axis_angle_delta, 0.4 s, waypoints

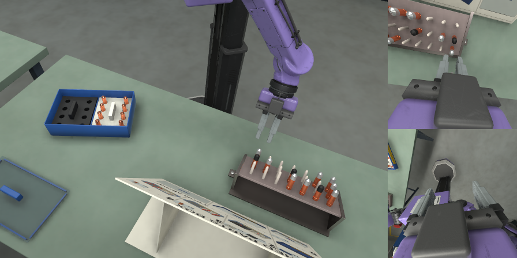R 353 -234 1441, 0 0 -100, 0 -100 0, 94. L 29 654 969, 31 39 -87, 77 -63 0, 21. Base. Camera 359 1046 1587, -19 -59 -79, -96 26 4

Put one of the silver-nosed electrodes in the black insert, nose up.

right position: 0.0 0.0 0.0
left position: 1.6 2.2 -4.6; rotation: 0.70 -0.02 -0.71 0.7
base: 0.0 0.0 0.0
